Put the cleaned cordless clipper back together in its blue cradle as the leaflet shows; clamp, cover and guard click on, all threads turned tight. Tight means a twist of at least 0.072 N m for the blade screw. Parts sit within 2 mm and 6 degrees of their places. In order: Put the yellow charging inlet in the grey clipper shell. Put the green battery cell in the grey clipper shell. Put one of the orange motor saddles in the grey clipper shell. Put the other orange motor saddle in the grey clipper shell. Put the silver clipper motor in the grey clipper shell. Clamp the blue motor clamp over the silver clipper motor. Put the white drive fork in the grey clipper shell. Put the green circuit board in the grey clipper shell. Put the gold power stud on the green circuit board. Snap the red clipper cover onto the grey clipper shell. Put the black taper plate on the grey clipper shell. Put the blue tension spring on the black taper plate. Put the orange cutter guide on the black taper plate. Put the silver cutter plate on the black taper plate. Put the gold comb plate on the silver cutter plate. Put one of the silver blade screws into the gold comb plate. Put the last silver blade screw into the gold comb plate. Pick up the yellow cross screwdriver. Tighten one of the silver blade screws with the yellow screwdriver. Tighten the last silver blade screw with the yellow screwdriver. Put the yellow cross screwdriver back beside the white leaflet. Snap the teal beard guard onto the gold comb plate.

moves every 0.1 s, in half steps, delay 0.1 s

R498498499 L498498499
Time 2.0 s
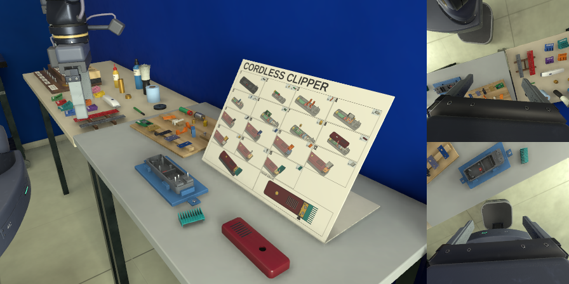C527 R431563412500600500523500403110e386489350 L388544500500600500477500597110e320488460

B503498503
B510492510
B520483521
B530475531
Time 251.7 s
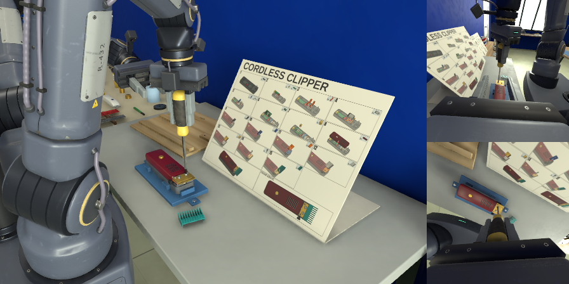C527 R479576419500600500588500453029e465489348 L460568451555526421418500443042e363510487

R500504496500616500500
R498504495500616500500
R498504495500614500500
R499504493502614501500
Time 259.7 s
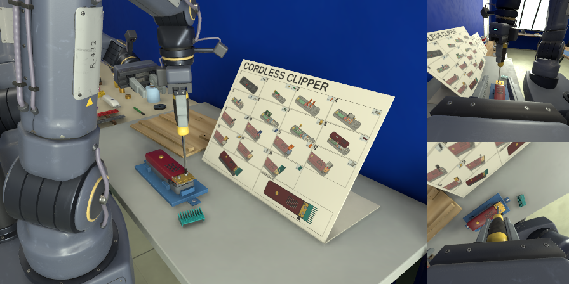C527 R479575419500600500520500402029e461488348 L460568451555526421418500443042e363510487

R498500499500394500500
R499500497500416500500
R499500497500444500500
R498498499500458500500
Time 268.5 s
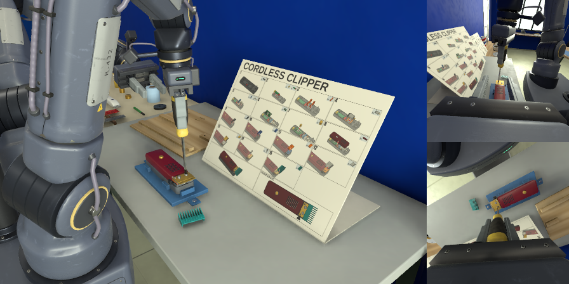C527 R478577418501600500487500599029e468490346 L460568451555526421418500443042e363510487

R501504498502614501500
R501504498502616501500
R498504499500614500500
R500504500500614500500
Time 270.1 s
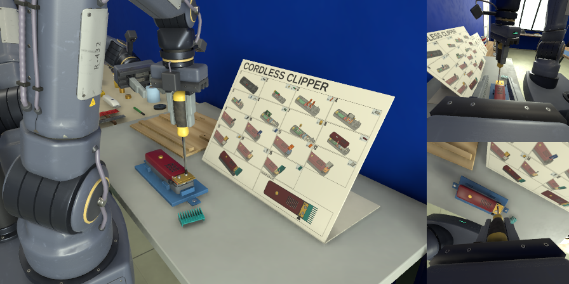C527 R479577419500600500592500460029e463489348 L460568451555526421418500443042e363510487

R498500495500516500500
R498502495500530500500
R498502495500536500500
R500504496499536502500
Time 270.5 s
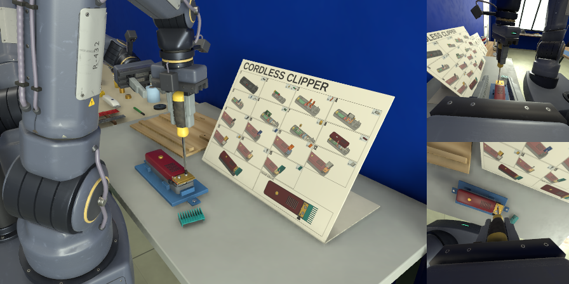C527 R479577419500600501585500447029e462489348 L460568451555526421418500443042e363510487

R500504496499524502500
hold
hold
R497502496498490499500
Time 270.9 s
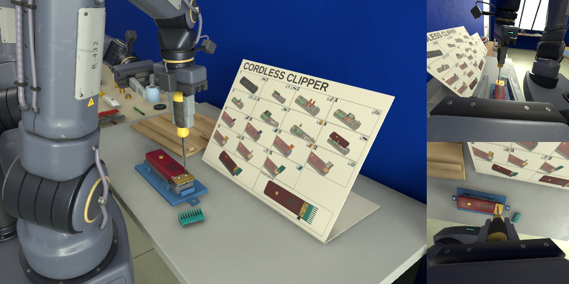C527 R480577419500600501577501436029e462488348 L460568451555526421418500443042e363510488

R497498498498480499500
R497488498498478499500
R499478497501484503500
R500482500509494512500
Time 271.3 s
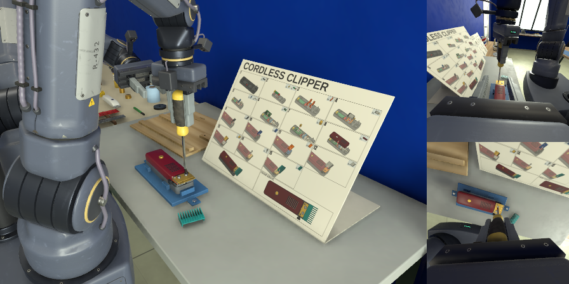C527 R479575419500600500584500446029e462489348 L460568451555526421418500443042e363510487

R495496504519504520500
R495504509523510524500
R493506508525510525500
R493504508523510524500
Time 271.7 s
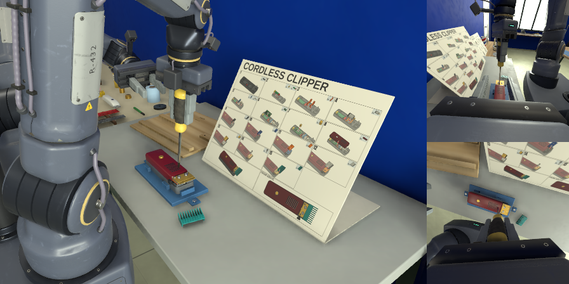C527 R479575420486598513581519445029e463489344 L460568451555526421418500443042e363510487

R494502506525512525500
R494502506525510525500
R496502507523510524500
R496502507523510524500
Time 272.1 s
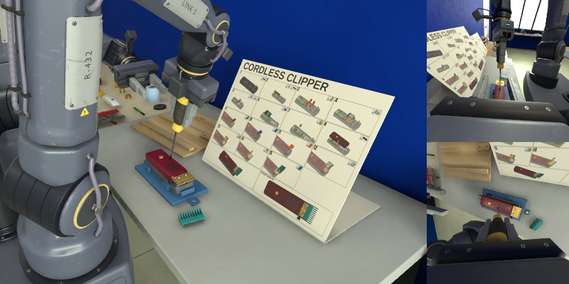C527 R477576422470590532571543445029e464490340 L460568451555526421418500443042e363510487

R496502507525510525500
R495502504525510525500
R496500507523510524500
R496500507523510524500
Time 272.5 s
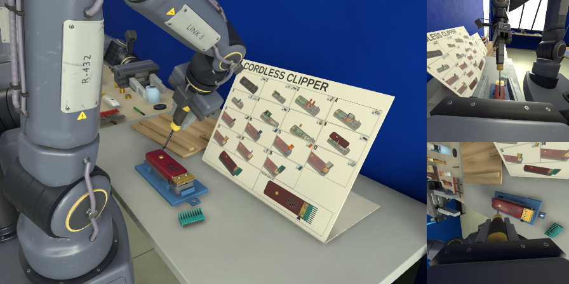C527 R477576424458576549558564449029e466490338 L460568451555526421418500443042e363510487

R496500507525510525500 L500500496
R497498505523510524500 L513506477
R499498506522510526500 L526512457
R499498506523510524500 L535514446
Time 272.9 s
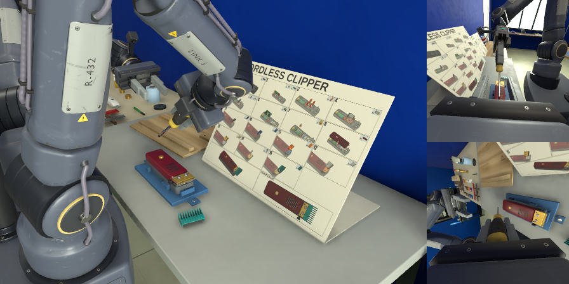C527 R476576426450558564541581458029e470491340 L462569448555526421418500443042e363511488

R497502505525510525500 L536514449
R498500503525510525500 L527512456
R500498504521510523500 L520510468
R499498502515506515500 L511504481
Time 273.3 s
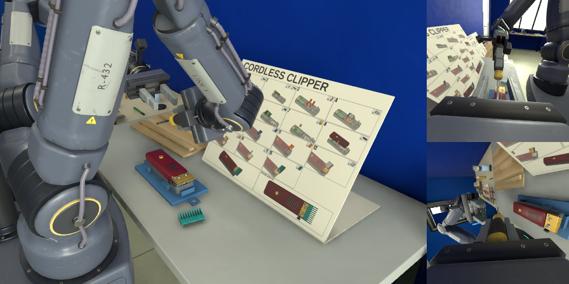C527 R477576427447537576522593471029e477494343 L469572439555526421418500443042e370515494

R498498499 L502500492
hold
hold
L509504484
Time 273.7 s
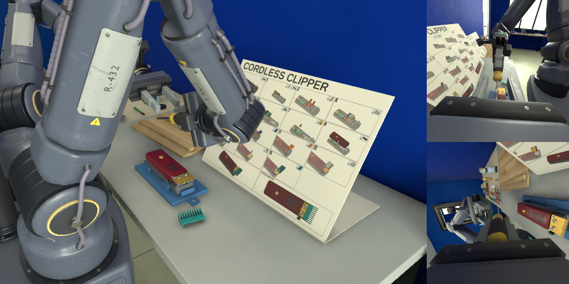C527 R477576428446531579517595475029e480495344 L470573437555526421418500443042e372516495

L519510470
L524512461
R498498499 L523512463
L520510468
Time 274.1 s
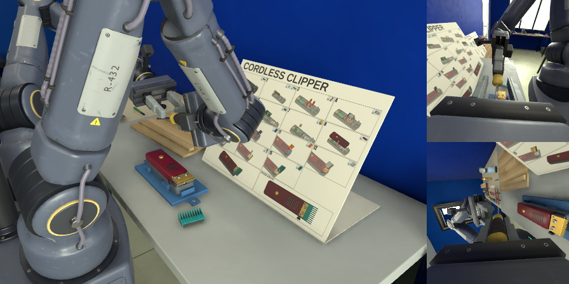C527 R477576428447531579518595475029e480495344 L474575431555526421418500443042e377519498

L514506476
L506502485
L501500494
hold
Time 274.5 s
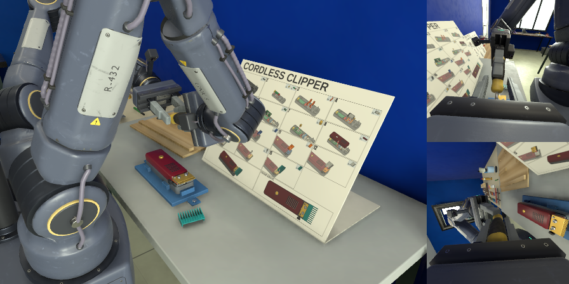C527 R477576428446531579518595475029e480495344 L477576427555526421418500443042e382522501

L498500499502500501470
hold
L499498497500500500500
hold
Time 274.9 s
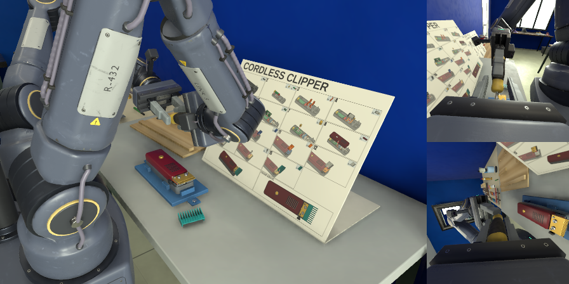C527 R477576428446531579518595475029e480495344 L477576427555527421418500443035e382521501

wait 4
R497500498500500500517
hold
hold
R498498499
hold
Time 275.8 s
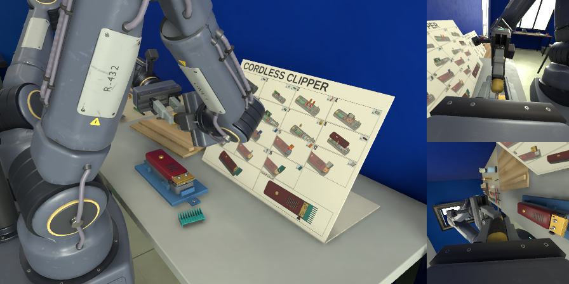C527 R477576428447531579517595474029e480495344 L477576427555527421418500443027e382521501

hold
R508494486
R523486463
R536478444
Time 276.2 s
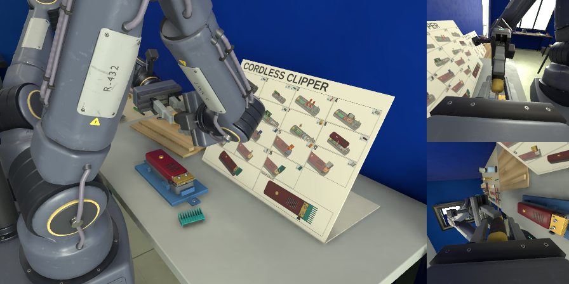C527 R477576427446531579517595475046e479495343 L477576427555526421418500443027e382522501

R541474436
R543474432
R542474434
R530486446496494495520 L502500522e493500501
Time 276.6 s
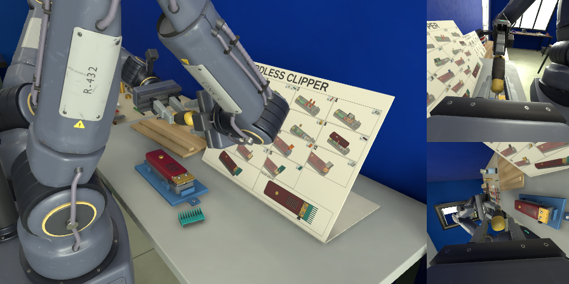C527 R485571414447531579518595475046e475494337 L477576427555526421418500443027e382522501

R510506466491484488500 L506500558502500501500e488492493
R494522483486476481500 L511500591503500502500e487488490
R489526487485472478500 L513500608505500503500e492490493
R487526486485472478500 L512500610505500503500
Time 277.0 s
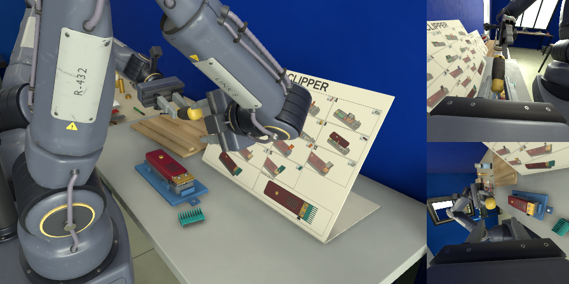C527 R489571406442540571527592471065e474494336 L478576438555528421418500443027e380520500

R488526484485472478500 L514500611505500503500
R491526483484472480500 L513500608503500502500
R492526482482472479500 L515498609503500502500
R491526483483474477500 L514500611505500503500
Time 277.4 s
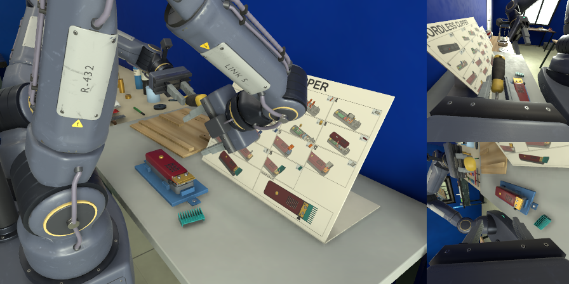C527 R487577403437556553547582469066e475494338 L481577461554532422418500443027e381521500

R491524483485474478500 L514500606505500503500
R492524482485472478500 L518502607505498503500
R494524483485472478500 L528506605505498503500
R494524483487474479500 L545514592505500503500e559556526
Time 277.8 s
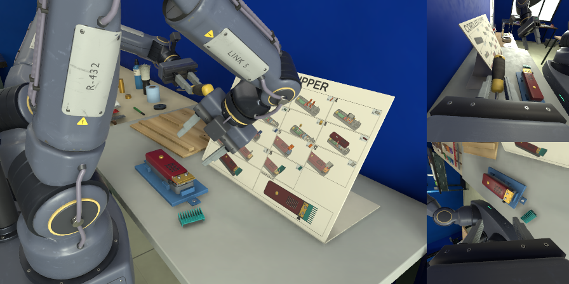C527 R485583400439572533566570471066e474493340 L485577485553535423418500443027e386526504

R494524483489474478500 L568528568506500506500e577564522
R495524484493474476500 L585538532506500506500
R497522485496474475500 L594544495507498504500
R497524485499472472500 L597548470508498502500
